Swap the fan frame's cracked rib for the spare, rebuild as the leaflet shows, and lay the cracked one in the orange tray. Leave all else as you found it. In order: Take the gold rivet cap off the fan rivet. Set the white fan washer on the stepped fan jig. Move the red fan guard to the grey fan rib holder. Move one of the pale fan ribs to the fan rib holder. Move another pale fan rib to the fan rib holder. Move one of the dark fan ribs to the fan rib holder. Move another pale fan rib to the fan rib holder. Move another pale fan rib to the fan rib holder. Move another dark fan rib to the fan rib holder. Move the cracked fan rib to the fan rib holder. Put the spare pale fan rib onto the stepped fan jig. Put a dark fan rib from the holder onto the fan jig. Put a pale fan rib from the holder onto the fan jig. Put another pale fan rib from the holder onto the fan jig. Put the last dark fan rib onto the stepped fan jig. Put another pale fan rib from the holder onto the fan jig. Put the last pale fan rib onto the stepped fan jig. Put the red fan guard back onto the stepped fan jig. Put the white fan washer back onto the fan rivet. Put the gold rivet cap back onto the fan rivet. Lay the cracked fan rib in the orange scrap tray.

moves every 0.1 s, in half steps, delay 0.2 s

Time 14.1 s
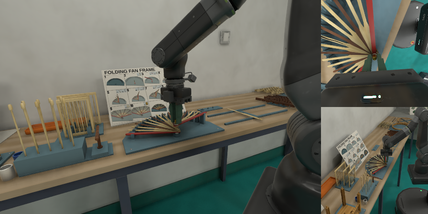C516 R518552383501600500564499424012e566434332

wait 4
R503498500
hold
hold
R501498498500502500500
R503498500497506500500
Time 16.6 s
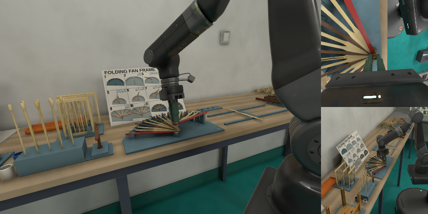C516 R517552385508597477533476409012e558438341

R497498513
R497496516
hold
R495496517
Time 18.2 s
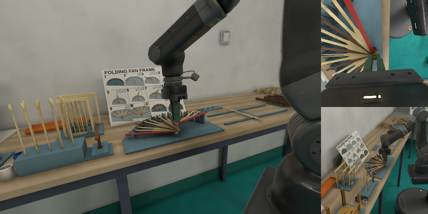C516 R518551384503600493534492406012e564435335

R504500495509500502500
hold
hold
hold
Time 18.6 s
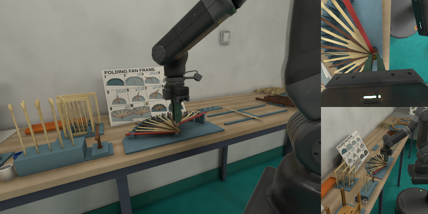C516 R518551383500600500534500406012e567434331

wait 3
R501488498
R506476500500498500500
R529474507500492500500
R556482515500484500500
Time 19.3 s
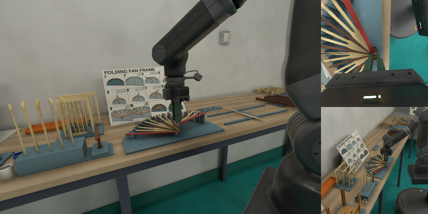C516 R518550383500600500534500406012e568434331

R581492520500476500500
R596500524500472500500
R599512526500470500500
R595526525501472498500
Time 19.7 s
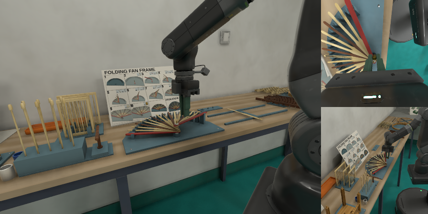C516 R529546385500600500545500410012e575432328

R574548519501478498500
R548566513501484498500
R526568507
R511556502
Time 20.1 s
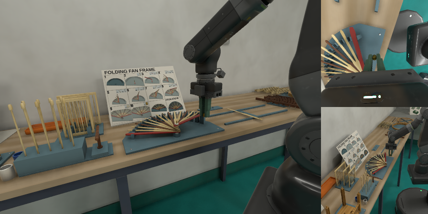C516 R548552391499600500561500421012e579432329

R503538500
R501522498
R501510498500498500500
R500502500500498500510
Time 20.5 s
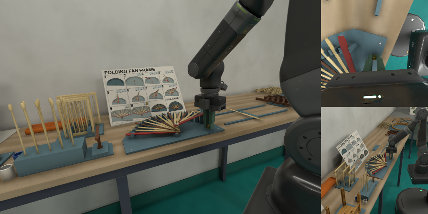C516 R551564392500600500564500423012e573434337

hold
hold
hold
hold
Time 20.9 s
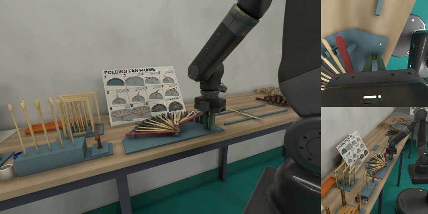C516 R551565392500600500565500424022e572434338

hold
R501490498
R498476499
R494454498
R486436495
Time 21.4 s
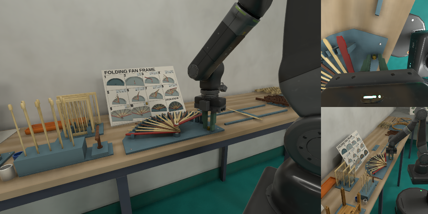C516 R551564392500600500565500424022e572434338

R464432490
R439440484
R418464478
R409484476
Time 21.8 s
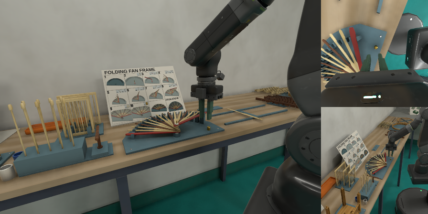C516 R546551390500600500565500424022e578432329

R412496476
R422500479
R435502483
R451502486
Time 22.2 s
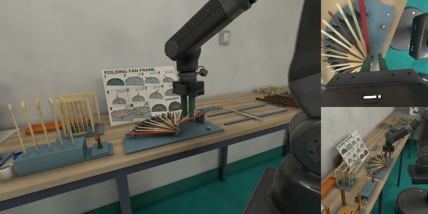C516 R527548385501600500565500424022e575432328

R471504490
R487506497
R496504499
hold
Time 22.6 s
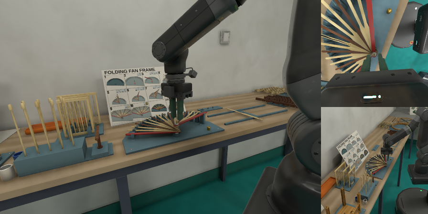C516 R518548383501600500565500424022e569433330

R501500498500502500500
hold
hold
hold
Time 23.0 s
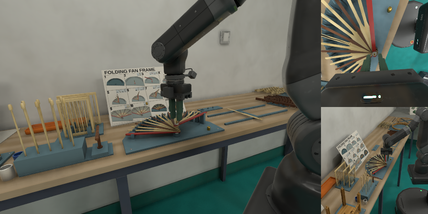C516 R518549382500600500564500423022e569434330

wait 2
R502506501
R502512501
R503518500
R501518498500498500500
R501516498
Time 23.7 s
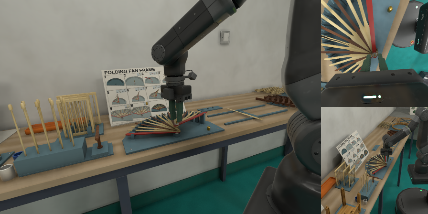C516 R518551383500600500564500423022e568434331

R503510500
R502504501
hold
hold
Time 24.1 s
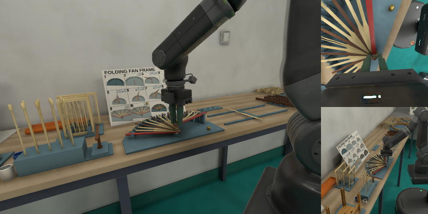C516 R518554383501600500565499424022e566434332

R501500498500500500487
hold
hold
hold
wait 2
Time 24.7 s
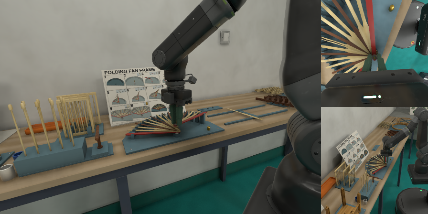C516 R518554383501600500565499424013e566434332

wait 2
R500488500
R501476498
R508466499
R520464504
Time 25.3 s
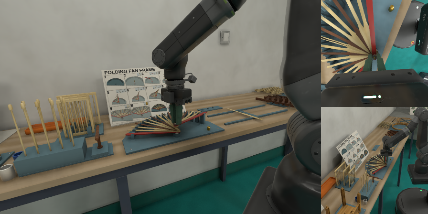C516 R518552383501600500565500424013e566434332

R550476512
R578494518
R592514520
R588530519
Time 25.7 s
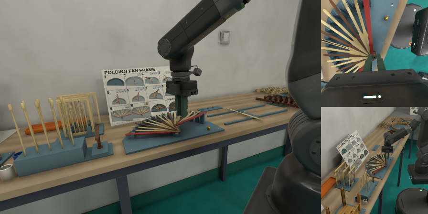C516 R525547385500600500565500424013e572433329

R565552514
R537566509
R516564503
R504552501
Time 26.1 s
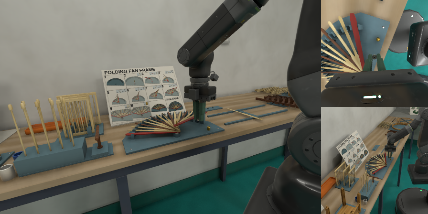C516 R541555388500600499564500424013e576432330

R501536498
R500520497
R500508497
R500502500502500501510
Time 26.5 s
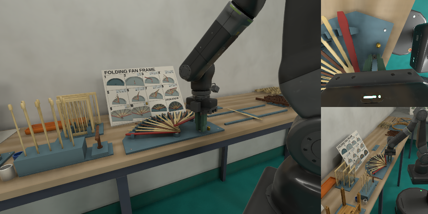C516 R542565389501600500564499424013e569434337

R500500500502500501508
R501500498500500500500
hold
hold
